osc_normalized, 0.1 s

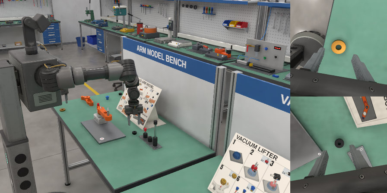R 564 -224 80, 0 0 -100, 94 -34 0, 52. L 305 414 66, 0 0 -100, 100 0 0, 66. Base. Camera -312 -1655 907, 52 77 -36, 83 -56 0

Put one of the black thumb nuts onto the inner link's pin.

[0.003, -0.002, -0.021, 0.000, 0.000, 0.000, 0.06, 0.000, 0.000, 0.000, 0.000, 0.000, 0.000, -0.19, 0.000, 0.000, 0.000]
